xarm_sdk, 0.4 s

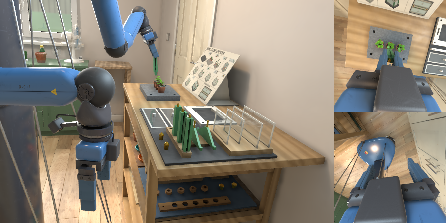R 225 -234 45, 0 0 -100, 0 -100 0, 94. L 251 717 219, 42 13 -90, 30 -95 1, 19. Base. Camera 374 -694 393, -2 94 -33, 100 5 8
right.set_servo_cartesian([225.0, -234.4, 44.9, 180.0, 0.0, 0.0])
right.set_gripper_position(850)
left.set_servo_cartesian([250.7, 717.1, 219.1, 179.6, -26.3, 17.4])
left.set_gripper_position(174)
base.move(0.0, 0.0, 0.0)

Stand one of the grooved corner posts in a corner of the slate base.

right.set_servo_cartesian([225.1, -234.6, 44.8, 180.0, 0.0, 0.0])
left.set_servo_cartesian([202.5, 783.2, 202.5, 179.9, -23.4, 17.1])
left.set_gripper_position(0)
base.move(-0.1, 0.1, 0.0)
